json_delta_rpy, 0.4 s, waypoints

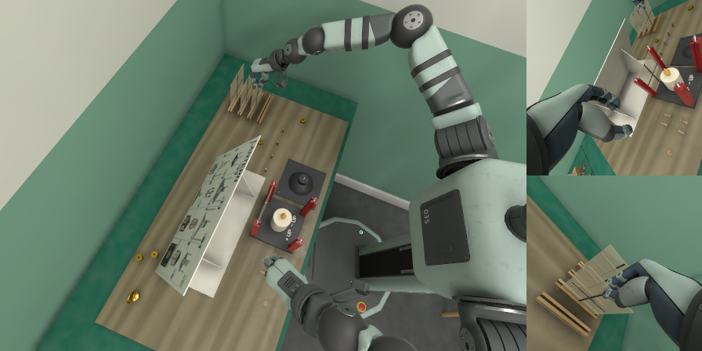R 588 -480 150, 2 0 -100, 97 -25 2, 0, tips 13 33 104, 20 42 105, 5 42 105, -8 34 50. L 455 139 290, 1 0 -100, -78 63 0, 39, tips 13 -14 104, 20 -66 105, 6 -66 105, -8 -34 55. Base. Camera 540 168 880, -2 -39 -92, -99 -14 8

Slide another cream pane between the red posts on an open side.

{"right": {"position": {"x": -2.8, "y": 4.5, "z": 34.0}, "rotation": {"roll": -0.1, "pitch": -0.1, "yaw": -0.1}, "thumb": {"thumb_x": 7.9, "thumb_y": 42.2, "thumb_z": -33.1}, "index": {"index_x": -7.5, "index_y": -23.6, "index_z": -14.1}, "middle": {"middle_x": -3.2, "middle_y": -21.9, "middle_z": -16.0}, "ring": {"ring_x": 0.0, "ring_y": 0.0, "ring_z": -1.7}}, "left": {"rotation": {"roll": 0.1, "pitch": 0.0, "yaw": 0.1}, "thumb": {"thumb_x": -0.2, "thumb_y": -0.3, "thumb_z": -0.1}, "index": {"index_x": 0.5, "index_y": -0.1, "index_z": -0.5}, "middle": {"middle_x": 0.0, "middle_y": -0.1, "middle_z": 0.0}, "ring": {"ring_x": 0.0, "ring_y": -0.2, "ring_z": -0.2}}, "base": {"forward": 0.1, "left": 0.1, "turn_left": 0.0}}
